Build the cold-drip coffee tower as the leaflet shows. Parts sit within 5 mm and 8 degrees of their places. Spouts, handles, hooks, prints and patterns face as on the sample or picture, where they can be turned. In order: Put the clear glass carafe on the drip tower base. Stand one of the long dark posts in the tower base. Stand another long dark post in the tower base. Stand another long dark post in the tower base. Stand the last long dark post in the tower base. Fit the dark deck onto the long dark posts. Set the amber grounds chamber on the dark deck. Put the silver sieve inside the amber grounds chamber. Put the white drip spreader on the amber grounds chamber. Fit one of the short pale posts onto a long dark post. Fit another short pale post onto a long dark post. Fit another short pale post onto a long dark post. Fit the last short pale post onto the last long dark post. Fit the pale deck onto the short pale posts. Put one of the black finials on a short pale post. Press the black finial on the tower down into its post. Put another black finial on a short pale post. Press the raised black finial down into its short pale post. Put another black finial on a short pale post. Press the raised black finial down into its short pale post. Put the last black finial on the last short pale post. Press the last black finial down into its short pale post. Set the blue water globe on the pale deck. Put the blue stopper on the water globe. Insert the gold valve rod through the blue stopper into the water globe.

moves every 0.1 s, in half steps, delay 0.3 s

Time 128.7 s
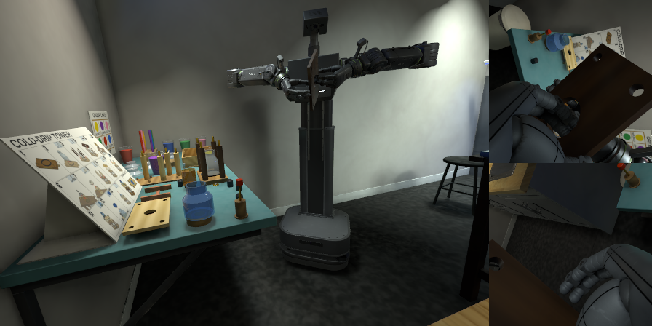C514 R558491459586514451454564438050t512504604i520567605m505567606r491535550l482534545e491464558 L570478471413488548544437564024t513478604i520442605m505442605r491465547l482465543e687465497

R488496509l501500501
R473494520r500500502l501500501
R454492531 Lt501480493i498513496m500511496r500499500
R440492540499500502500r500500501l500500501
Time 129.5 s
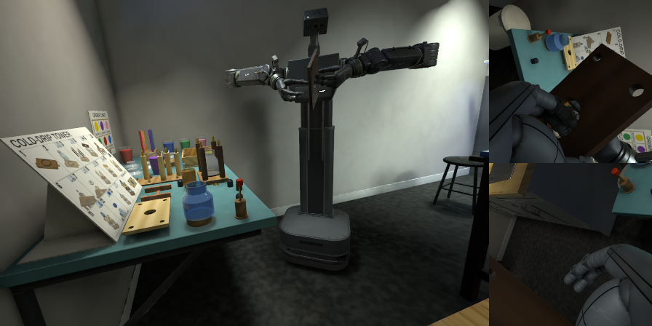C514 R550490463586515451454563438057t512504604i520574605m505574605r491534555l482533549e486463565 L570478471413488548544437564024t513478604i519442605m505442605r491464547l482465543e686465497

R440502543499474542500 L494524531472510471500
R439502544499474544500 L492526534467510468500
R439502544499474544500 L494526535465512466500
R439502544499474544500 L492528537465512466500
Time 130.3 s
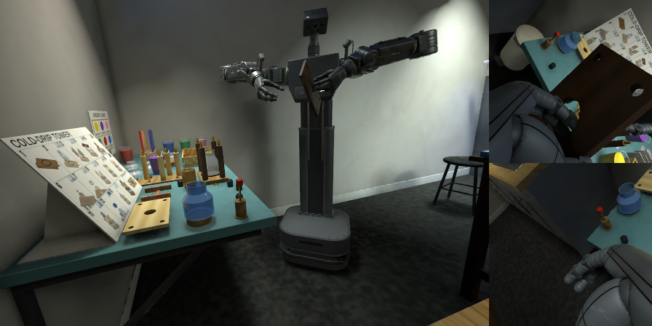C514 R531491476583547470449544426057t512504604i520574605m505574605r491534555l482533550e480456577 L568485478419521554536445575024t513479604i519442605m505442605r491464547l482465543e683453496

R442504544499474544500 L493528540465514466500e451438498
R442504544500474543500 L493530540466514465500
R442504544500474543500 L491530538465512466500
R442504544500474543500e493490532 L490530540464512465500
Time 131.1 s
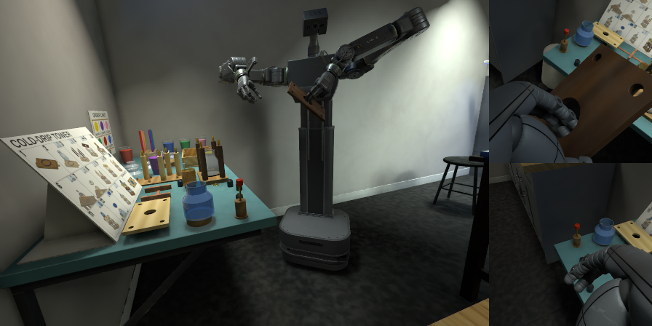C514 R511494490557582490457519412057t512504604i520574605m505574605r491534555l482533550e477454589 L566497489444568546530465589024t513479604i519442605m505442605r491464547l482465543e669435495

R444506545499474544500 L492532541465514466500
R445506544499474544500 L492532541465514466500
R446506545500474543500 L490532540465514466500e398472516
R450506543500476540500 L492532541465512466500i499511497
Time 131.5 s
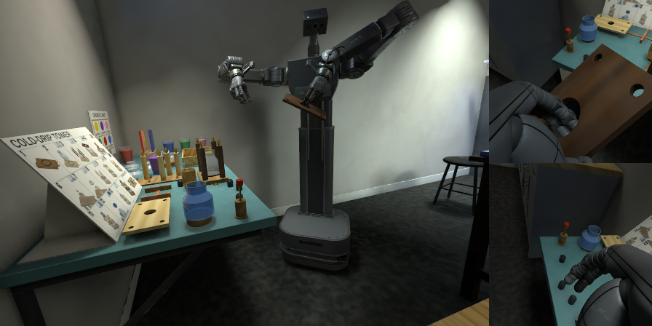C514 R501496497536593496467509406057t512504604i520574605m505574605r491534555l482533550e476453595 L565503495461585534530477592024t513479604i519442605m505442605r491464547l482465543e658429495

R458504536501480536500 L493532540465512466500e396484522
R467502528500484527500 L493532540467512468500e404506515
R481502518500490517500 L493526532473510472500e419516512
L496520525478508479500
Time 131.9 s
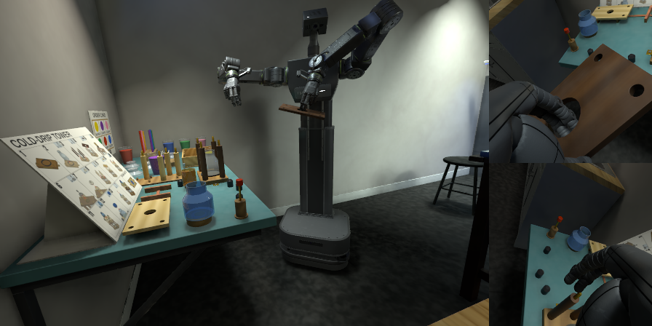C514 R491497504513599499479502402057t512504604i520574605m505574605r491534555l482533550e475454601 L564508501480596519534489593024t513479604i519442605m505442605r491464547l482465543e643424497

L498512516
L500506510492502494500
hold
L503500502
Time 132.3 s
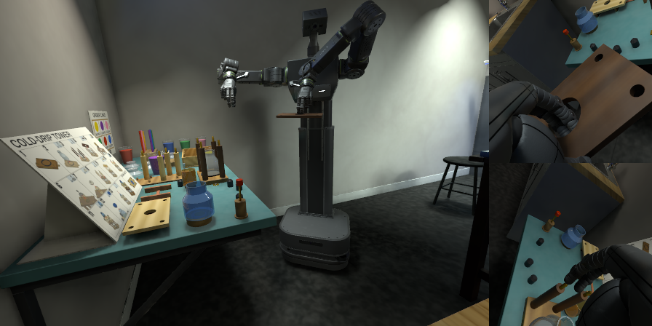C514 R486498507501600500486500401057t512504604i520574605m505574605r491534555l482533550e475455605 L562514506498600502538498592024t513478604i519442605m505442605r491464547l482465543e627425500

hold
hold
hold
hold
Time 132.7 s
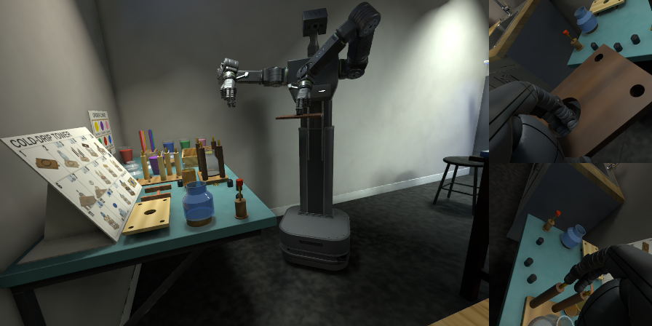C514 R486498507501600500486500401057t512504604i520574605m505574605r491534555l482533550e475455605 L562514507500600500539500592024t513478604i519442605m505442605r491464547l482465543e626426500

hold
R505496504 L504498501
hold
hold
R504498501 L504498501
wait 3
L499484502
L489472502
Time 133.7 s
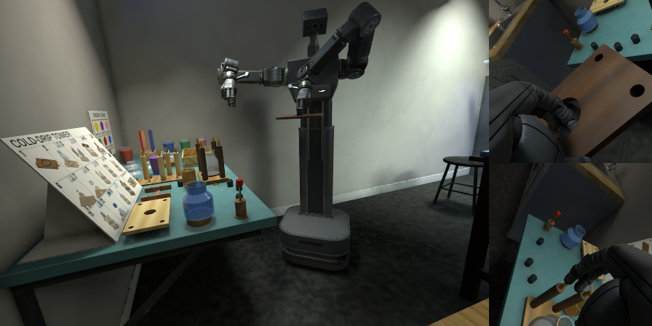C514 R487498508501600500486500401057t512504604i520574605m505574605r491534555l482533550e475455605 L563514507500600500539500592024t513478604i519442605m505442605r491464547l482465543e626426500

L459476502
L427492500
L407514500e424530518
L404530501e424550511
L429538502e444564498
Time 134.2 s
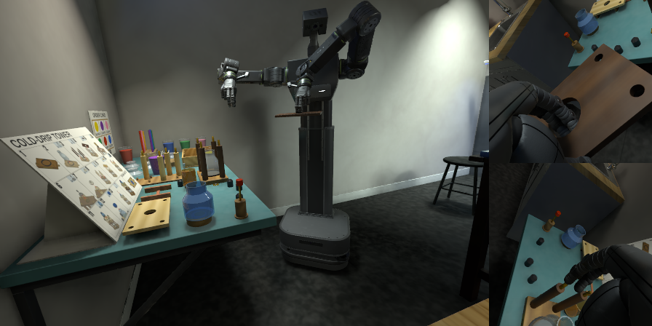C514 R487498507501600500486500401057t512504604i520574605m505574605r491534555l482533550e475455605 L561512507500600500539500592024t513478604i519442605m505442605r491464547l482465543e626424501

L460538500e469568484
L484528501e486552485
hold
hold
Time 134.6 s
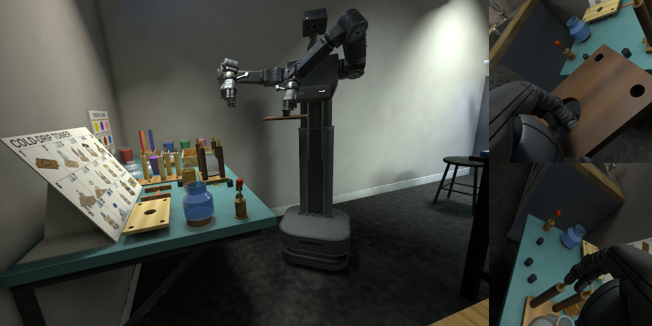C514 R486498508501600500486500401057t512504604i520574605m505574605r491534555l482533550e475455605 L546515506501600500539499592024t513478604i519442605m505442605r491464547l482465543e615431502

hold
hold
hold
hold
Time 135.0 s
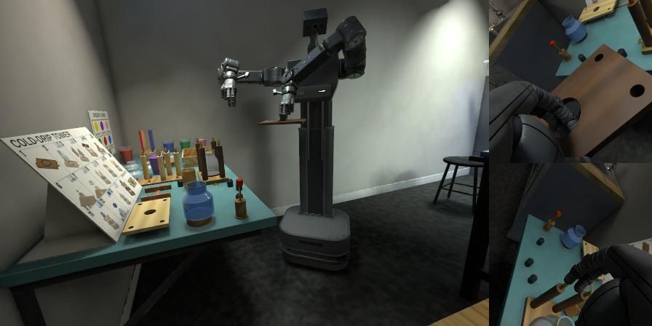C514 R487498507501600500486500401057t512504604i520574605m505574605r491534555l482533550e475455605 L544519506500600500539500592024t513478604i519442605m505442605r491464547l482465543e613437501

B504500496
B511501488
B519503480
B527503472
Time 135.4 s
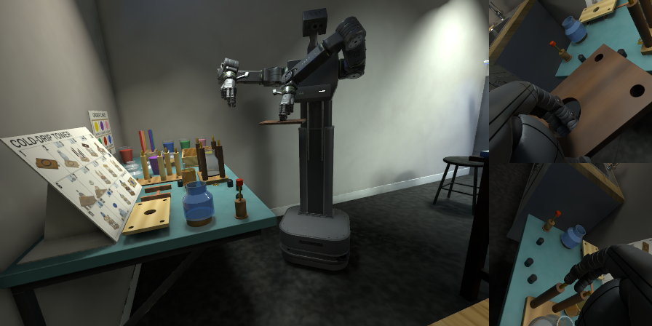C514 R486498508501600500486500401057t512504604i520574605m505574605r491534555l482533550e475455605 L543519506500600500539500592024t513478604i519442605m505442605r491464547l482465543e613437500

R501500496502500501500 B534503465
B539504458
R500498503 B544505452
B549504448
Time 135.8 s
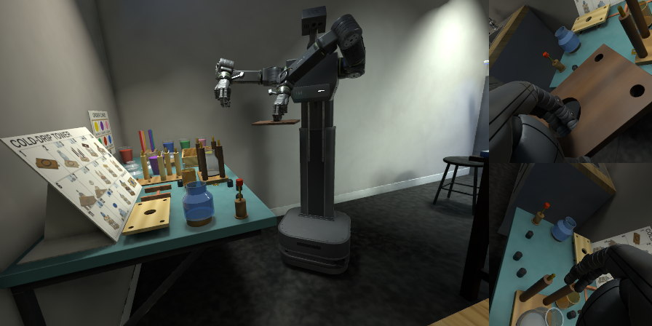C514 R478498507501600500479500402057t512504604i520574605m505574605r491534555l482533550e473455604 L534519502500600500545500589024t513478604i519442605m505442605r491464547l482465543e605437493

B553504445
B554505442
B555505441
B555504441
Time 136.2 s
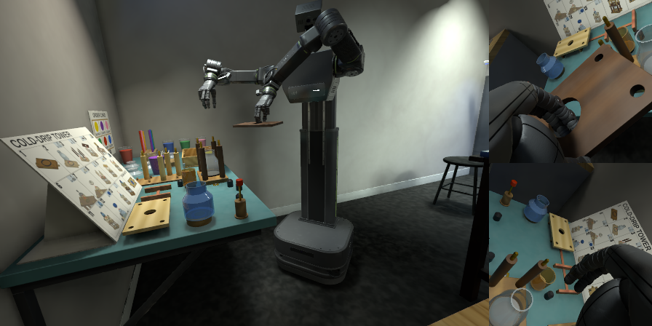C514 R459498509501600500465500406057t512504604i520574605m505574605r491534555l482533550e469455605 L514519495500600500558500582024t513478604i519442605m505442605r491464547l482465543e584437476

B554504442
B552504445
B548504449
B543504454
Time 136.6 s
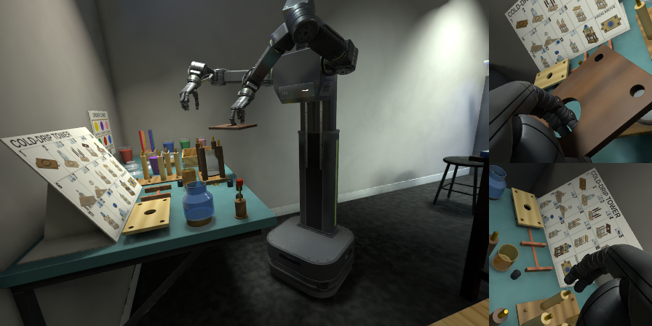C514 R436498514501600500449500414057t512504604i520574605m505574605r491534555l482533550e464455607 L488519490500600500571500570024t513478604i519442605m505442605r491464547l482465543e554437460

B538504459
B532504466
B525503474
B517502482
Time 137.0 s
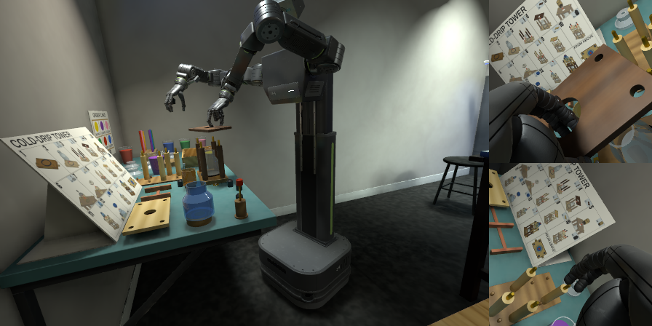C514 R418498521501600500436501423057t512504604i520574605m505574605r491534555l482533550e460455610 L466519491500600500581500558024t513478604i519442605m505442605r491464547l482465543e525437450

B509501489
hold
hold
hold
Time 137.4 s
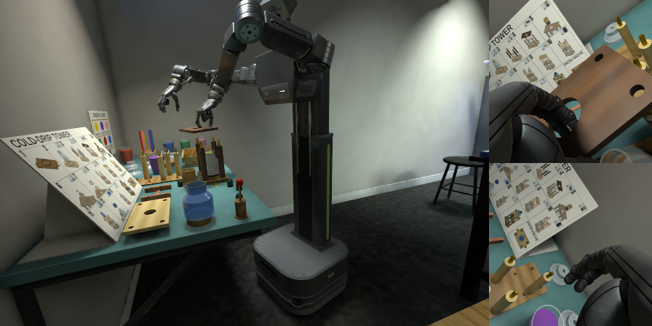C514 R409498526501600500431501428057t512504604i520574605m505574605r491534555l482533550e458455612 L455519492500600500585500552024t513478604i519442605m505442605r491464547l482465543e509437447

hold
hold
hold
hold
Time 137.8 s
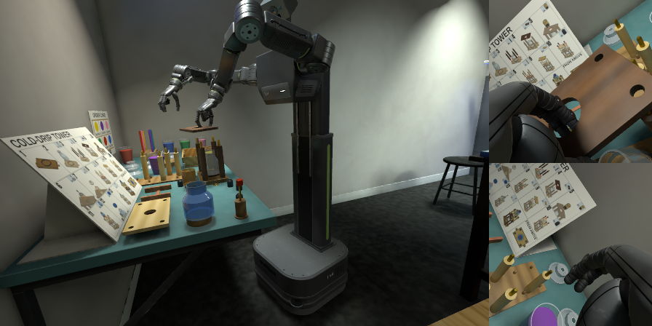C514 R410498527501600500431500428057t512504604i520574605m505574605r491534555l482533550e458455612 L456519492500600500585500552024t513478604i519442605m505442605r491464547l482465543e508437447

hold
L510484500500502500500
L516474499500506500500
L529482502500518500500
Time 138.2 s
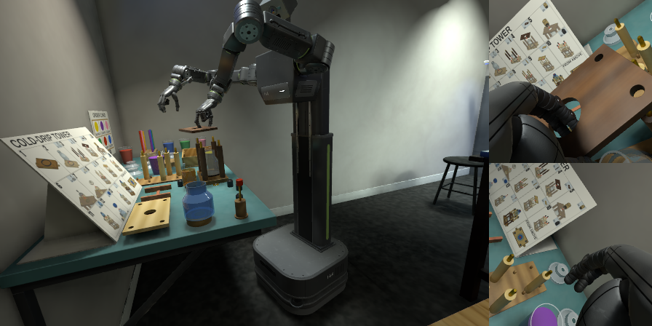C514 R410498526501600500431500428057t512504604i520574605m505574605r491534555l482533550e457455612 L455519492500600500585500552024t513478604i519442605m505442605r491464547l482465543e508437447

L543500502499530502500
L552524504499538502500
L552540504500538500500t503479494e509528464
L540550503500526500500e502550464
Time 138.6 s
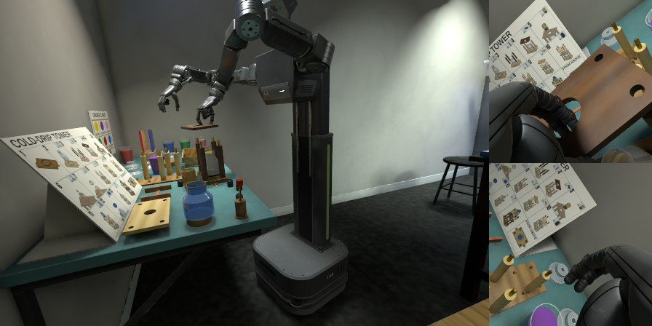C514 R410498526501600500431500428057t512504604i520574605m505574605r491534555l482533550e457455612 L458517492500600500588500547024t513478604i519442605m505442605r491464547l482465543e510435445

L524552501e495554476
L514538501500506500500
hold
hold
